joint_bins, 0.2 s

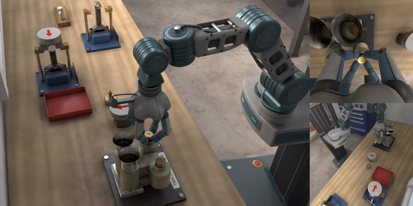R joints -61 49 29 72 0 79 142, 577 235 131, 0 0 -100, -65 -76 0, 26, tips 0 -22 157, 23 0 158, 0 23 158, -22 0 158. Torso joints 537. Camera 712 950 875, -16 -74 -65, -98 18 3

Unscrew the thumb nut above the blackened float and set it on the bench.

128 128 128 128 128 128 128 28 128 131 128 125 128 128 128 126 128 132 128 128 128
